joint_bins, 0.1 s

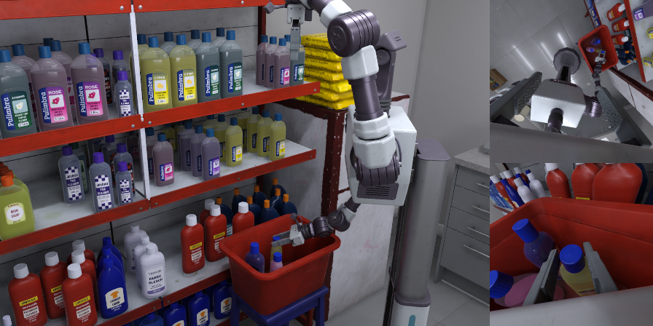R joints -21 33 -30 77 30 8 39, 385 -357 822, 91 -1 -40, -1 -100 0, 42. L joints 168 3 -126 63 28 115 -101, 310 -8 1690, 0 0 -100, 0 -100 0, 104. Torso joints 929. Camera 255 1395 1915, 13 -92 -38, -99 -14 0

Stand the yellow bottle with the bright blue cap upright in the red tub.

128 128 128 128 128 128 128 148 128 128 128 128 128 128 128 255 128
